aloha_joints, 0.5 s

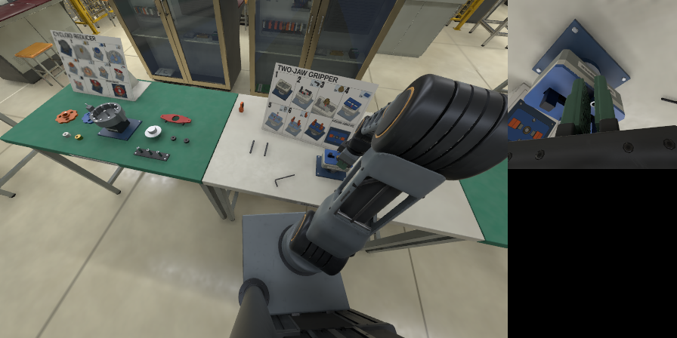R joints 36 12 127 0 41 -77, 346 -207 98, 1 -1 -100, -66 76 -2, 9. Torso joints 449. Base. Camera 7 163 661, 51 -3 -86, -5 -100 0
[0.627, 0.201, 2.210, 0.002, 0.714, -1.343, 0.10, 0.449, 0.000, 0.000, 0.000]

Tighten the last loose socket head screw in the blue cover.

[0.596, 0.181, 2.239, -0.003, 0.714, -0.114, 0.00, 0.449, 0.000, 0.000, 0.000]
